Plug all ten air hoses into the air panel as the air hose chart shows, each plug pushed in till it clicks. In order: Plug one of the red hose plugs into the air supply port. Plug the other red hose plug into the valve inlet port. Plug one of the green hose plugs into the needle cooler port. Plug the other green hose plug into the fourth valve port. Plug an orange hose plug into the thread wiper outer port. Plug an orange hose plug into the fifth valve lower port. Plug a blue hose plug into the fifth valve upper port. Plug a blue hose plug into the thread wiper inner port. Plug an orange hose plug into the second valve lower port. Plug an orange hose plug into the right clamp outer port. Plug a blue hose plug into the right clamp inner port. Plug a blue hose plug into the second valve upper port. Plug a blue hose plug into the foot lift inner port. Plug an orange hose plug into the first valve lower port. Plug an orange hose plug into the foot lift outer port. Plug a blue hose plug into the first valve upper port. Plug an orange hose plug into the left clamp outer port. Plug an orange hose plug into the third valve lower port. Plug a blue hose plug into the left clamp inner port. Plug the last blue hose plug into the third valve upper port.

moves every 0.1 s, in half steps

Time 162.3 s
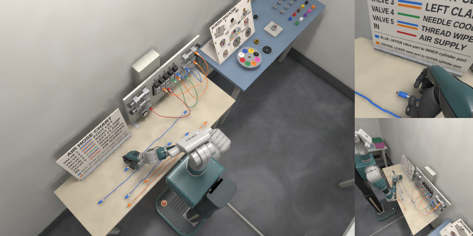C567 R440914347468587463425501566009t517530606i518565608m506543574r490540566l479539560e554871375

hold
R500500500
hold
hold
R493514489
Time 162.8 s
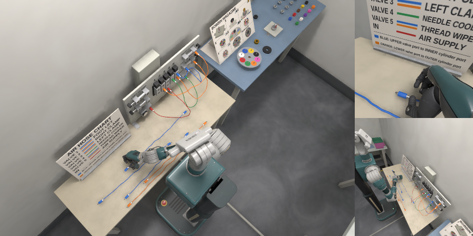C567 R441914347468587463425501566009t517530606i518565608m506543574r490540566l479539560e554871375

R486528481
R483534475500498500500
R483534478
R488532485
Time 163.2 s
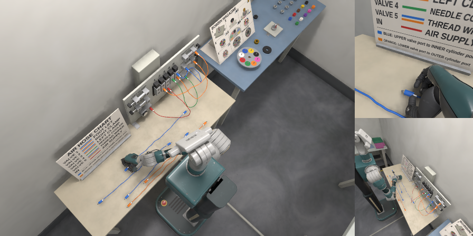C567 R437921344468587462424501565009t517530606i518565608m506543574r490540566l479539560e551873371

R494530491
R499518497
hold
hold
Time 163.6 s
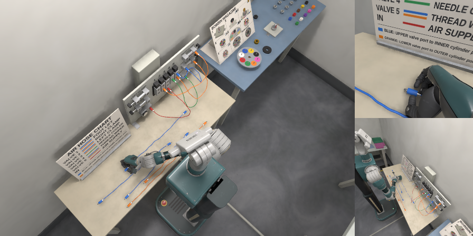C567 R436924343468587462424500565009t518530606i518564607m506543574r490540566l479539560e550873370

Ri500500501
Rt500502501i500498501
R502508497t499504501i500496501
R500506496
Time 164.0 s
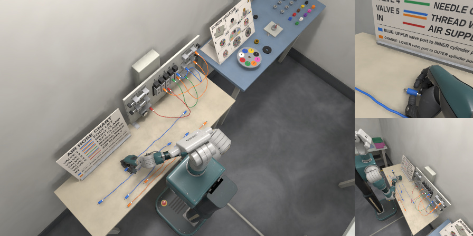C567 R436924343468587462424500565007t518531606i518563608m506543574r490540566l479539560e550873370

Rt499504500i500495500
Ri501495500
Ri501495500
Rt500500499i500498499
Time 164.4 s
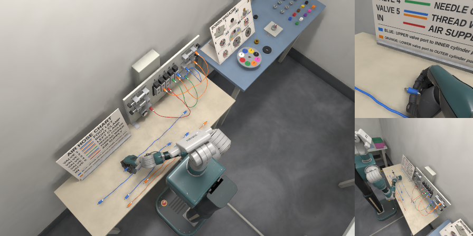C567 R436924342468587462424500565002t518534606i519558608m506543574r490540566l479539560e550873369

Rt500507496i501493496m500500498r500500498l500500498
Rt501513494i502488493m500500497r500500497l501500497
R502500497t501514493i502487493m500500497
R503494499m500500497r500500497l501501497e498498511
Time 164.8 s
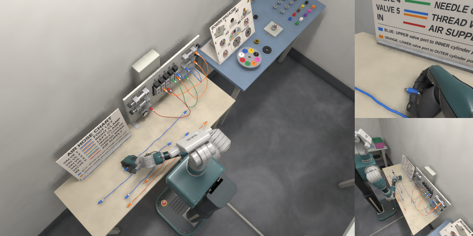C567 R436924342468587462424500565000t518535605i520557607m506543571r490540563l479539557e550873369

R504478500t501513493m500500497r500500497
R503458502t502509495i496492495m500500497l500500498
R498434496494500501500t503505498i494497499m500500497r500500497l500500498
R488414493488502504500m500500497l500500498
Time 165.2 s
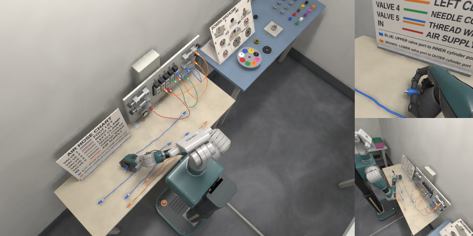C567 R437916343468586461424501565000t516535606i522556607m506543568r490540560l479540555e550873372

R476396485479502508500t502505497i498495497m500500497r500501497l500501498e484492518
R470382476472502511500i500494496m500500497l500501498e474492514
R465374473468502513500e466492512
R464370470467500515500t500505497m500501498r500501499l500501498e461494509
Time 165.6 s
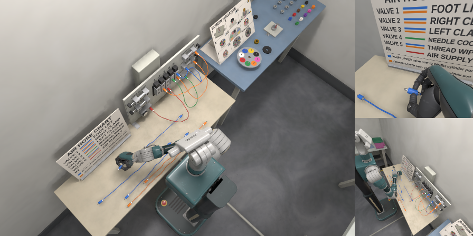C567 R431893339461576447425508566001t517534606i519557607m506543564r490541557l478541552e545871374

R467368474467496515500e458490511
R470368476465494514500e455488512
R475368480467492515500t499505498m500501500r499501499e453484518
R478366482467488515500t499506497i501492496e450478527
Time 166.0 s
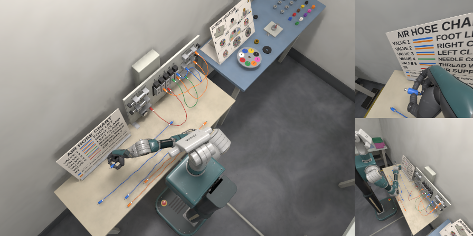C567 R424865334457557430422516561001t516535606i519557607m506545563r490542557l478542551e536869377

R482364487470484514500i501493496r499501499e449460555
R488366493471482512500t500507496i502491495e449442581
R501374503472484511500t500509496i502490494e462442578
R517386518475488506500t500510495i502488493e480456558
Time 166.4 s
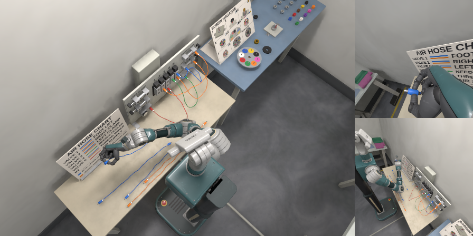C567 R422837332461537415415520548001t514535606i520556607m506545563r489543556l478542551e526859390

R542412543479498496500t501511494i501488492e511470547
R563442568481508485500t502513493i503486490
R578474590483514478500
R587496602485518471500t502512494i501487492
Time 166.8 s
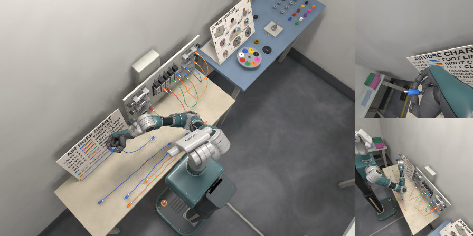C567 R433823345460527412419534547001t513535606i520556607m506545563r489543556l478542551e533854399

R589512606486520470500i502487491
R589518606486520470500
R588522603486520470500
R591524603486520470500
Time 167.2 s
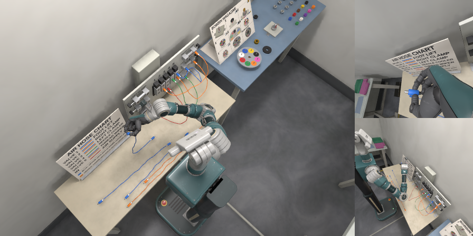C567 R451826368454527416435554553001t513535606i519556607m506545563r489543556l478542551e554850408

R591526603488520471500
R591528603487520473500
R593532599488522471500
R595536596490528470500t501512494
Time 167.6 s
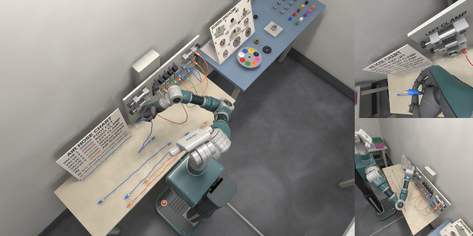C567 R469832389447529420456571555001t513535606i519556607m506545563r489543556l478542551e578841411

R597542590497534472500e612454476
R596550584500540474500e608458464
R595558579504544474500e599462456
R591562577505546473500e583468455
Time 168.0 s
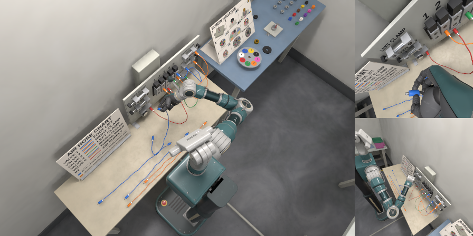C567 R489841408434539436485577562000t510536605i519556607m506545563r489543556l478542551e600831405

R586568578505548473500e562484454
R577572584505548473500
R561576591505548473500
R541574597505546473500
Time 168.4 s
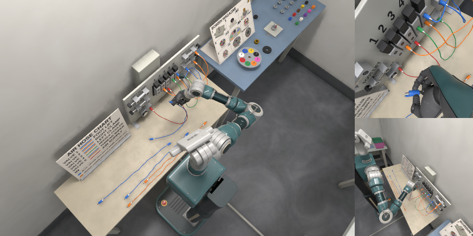C567 R504856427425554461520574564000t510536605i519556607m506545563r489543556l478542551e609829398

R510566601507546474500e470496533
R484556601506542475500e440512547
R464538586506534480500t504510495i502486490
R458524566504522486500
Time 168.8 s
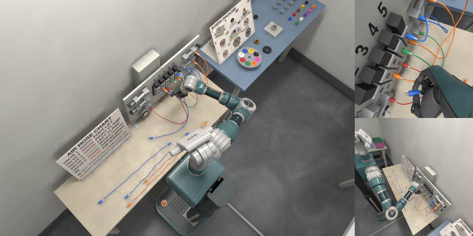C567 R503868447427567483549567556000t510536605i519556607m506545563r489543556l478542551e599831406

R466510538503512492500
R479502518i501488491
R491498506t505509496i501490493
Rt506505498i500494496m500500499r500501499
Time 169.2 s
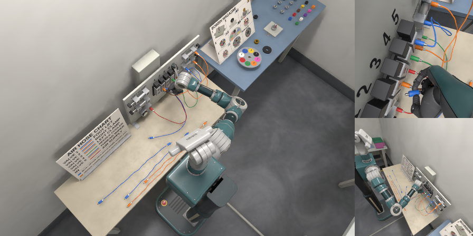C567 R498869453429569487554565554000t510536605i519555607m506545563r489543556l478542551e591834409

Rt506503499i501495497
hold
hold
hold
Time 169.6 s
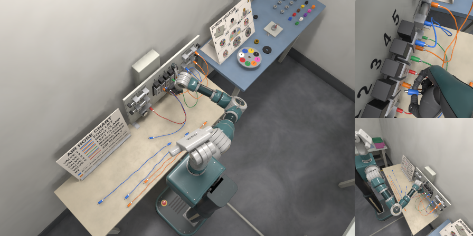C567 R497869454429569488554565554001t514535606i520556607m506545562r490543555l478542550e591835409

R500498496
hold
R500498496
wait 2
R504498479500498500500
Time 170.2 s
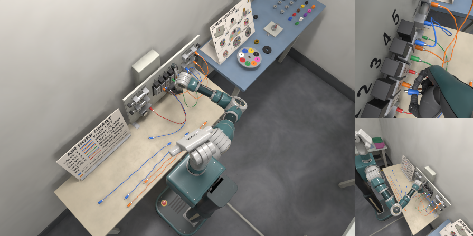C567 R498869453429569487554565554001t514535606i520556607m506545562r490543555l478542550e591835409

R508500453499494497500
R511502419498488496500
R506508393497482493500
R492514374495474492500
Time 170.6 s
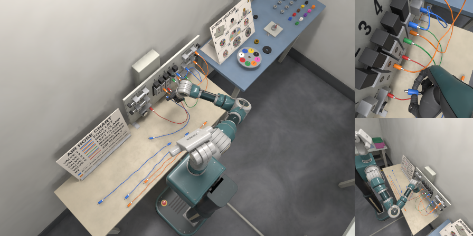C567 R499871436433571480550564558001t514535606i520556607m506545562r490543555l478542550e596833406

R476522369495468490500t501506496i501492495
R461528371496462491500t501508496i501491494
R449530375498458492500t501506496i501492495
R442532378502454494500t501504498i500494497
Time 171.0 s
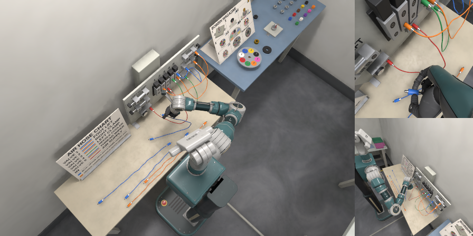C567 R492876409445575462537562569001t514535606i520556607m506545562r490543555l478542550e591840405

R438534378505450496500
R435536378508448498500
R434536380510446499500e422548489
R432534379513444501500e420544485
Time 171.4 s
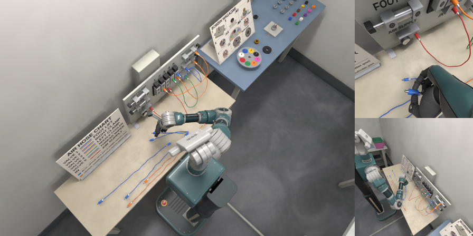C567 R479884384463578449509557582001t514535606i519556607m506545562r490543555l478542550e576851402

R431534381516444505500t502505497i501493495e418540479
R429534380518444509500t502507497i502491495e420538473
R429534380520444510500t501508496i502490494e419534470
R429532380520446513500t501510495i502489493e418530465
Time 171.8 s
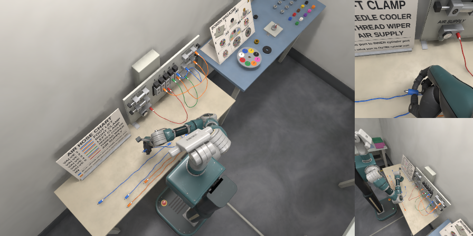C567 R465891359480583449472545585001t514535606i520556607m506545562r490543555l478542550e558860397

R428532381521448516500t501511494i501488492e419526463
R428534381521450516500t502513493i502487491e420522459
R427532380520452517500e417518455
R427532380520456517500t503512494e419514449
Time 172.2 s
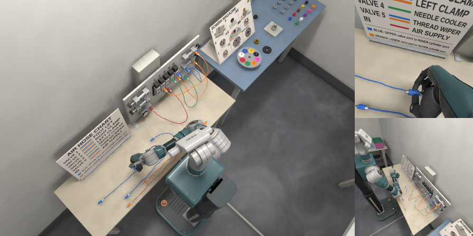C567 R451898335487588455439528574000t512535606i519556607m506545562r490543555l478542550e541864388

R427532380522460518500e419510444
R427534380519464519500e421506438
R427536383517466518500e422504432
R430544387514470516500t503512494i503486490e428500426
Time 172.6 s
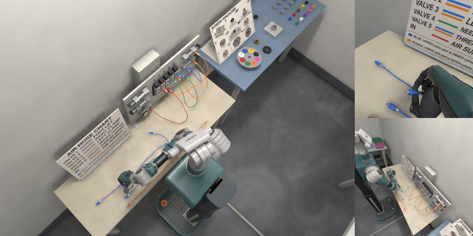C567 R436905311487592464419510558000t512535606i519556607m506545562r490543555l478542550e524866375

R434552394513476513500e436498422
R447560412510482511500e453498428
R461564435506488509500e469498437
R479558463501494506500e486500458
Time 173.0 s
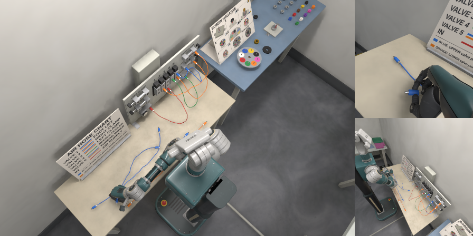C567 R426917294484594469412501547000t512535606i519556607m506545562r490543555l478542550e513865360

R491546485501498503500
R499532497t502511494
R500520500t502509496i502488492
Rt503506497i501493495
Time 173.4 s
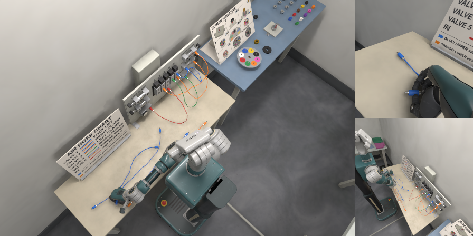C567 R425923293484594469411500546000t511535605i519556607m506545562r490543555l478542550e513865357

Rt504504499i500494497
R502500501i501494496
Rt503504498
hold
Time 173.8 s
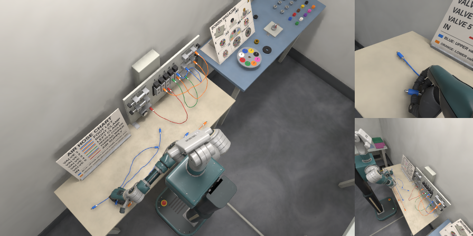C567 R425923294484594469412500547001t514534606i519556607m506545562r490543555l478542550e513866357

hold
R502500501
R503502502
hold
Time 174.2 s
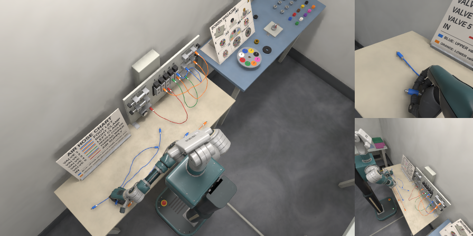C567 R426923294484594469412500547001t514534606i519556607m506545562r490543555l478542550e513866357

R503500499
hold
hold
Rt501503499i501497499
Rt500500501i500499500
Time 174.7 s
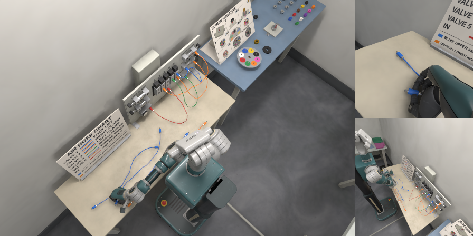C567 R426923294484594469412500547001t514534606i519556607m506545562r490543555l478542550e513866357

Rt500499500i500501500
Rt500498500i499501500
Rt500497500i500502499
Rt500496501i500503499
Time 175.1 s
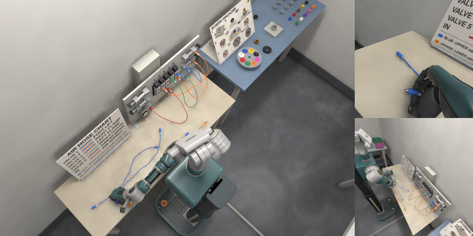C567 R426923294484594469412500547004t514532606i518558608m506545562r490543555l478542550e513866357

Rt501495501i499506500m500499504r500498504l500499503
Rt502495500m500498507r500499503
Rt503496500m500498508r500498507l501498506
Rt503497500m500499507r500499504l500499503
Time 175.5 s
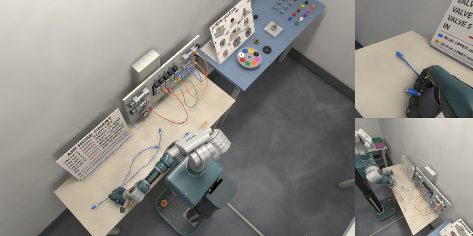C567 R426923294484594469412500547011t516527606i518564607m506543568r490542559l478540554e513866357

Rt502501500m500500505
Rt500503500r500500502l501499503
Rm500501502r500500502
Rr500500502
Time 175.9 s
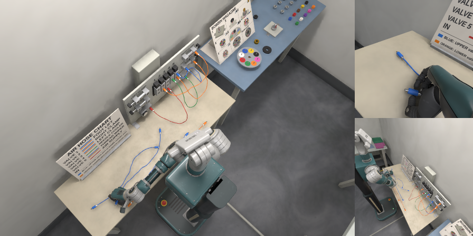C567 R426923294484594469412500547010t517529607i518564608m506543573r490541563l479539558e514866357

Rr500500502l500500502
R501498498
hold
Rr500499501
R501496498
R501492498
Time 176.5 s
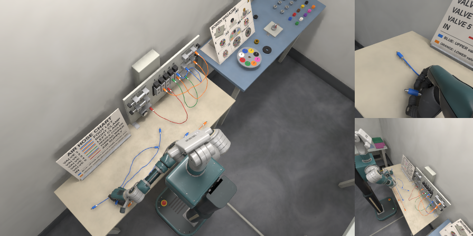C567 R426923294484594469412500547009t517530607i518565608m507544574r490540566l478539560e513866357

R502480504
R508466510
R510456514
R512456515e501496529
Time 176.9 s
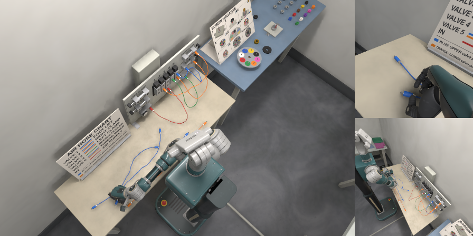C567 R427916296484594469412500547009t517530607i518565608m507544574r490540566l478539560e514866360

R509468513
R503484507
hold
R501500498
hold
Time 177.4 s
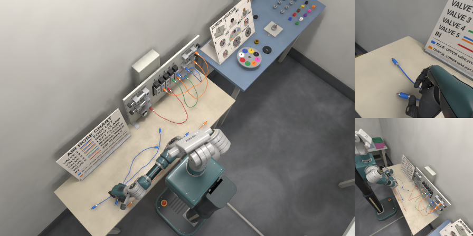C567 R427913297484594469412500547009t517530607i518565608m507544574r490540566l478539560e514865363

R507494504497498498500
R512482515491496492500
R523466538484490485500
R539452562474484477500e520476596
